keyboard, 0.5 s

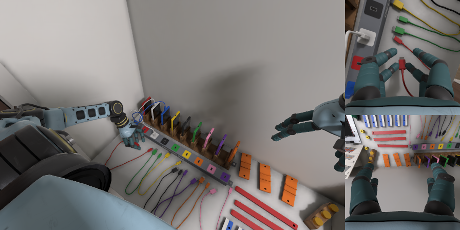R 320 345 188, 0 100 0, -82 0 57, 112, tips 19 -66 131, 19 66 131, -19 66 131, -19 -66 131. L -168 710 398, 37 90 -22, -29 -11 -95, 30, tips 19 28 131, 19 -18 131, -19 -15 131, -19 14 132. Base. Camera 772, 0 78 63, 100 0 0

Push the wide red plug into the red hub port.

L> d12 r10 w36 i12 e11 j23 x1
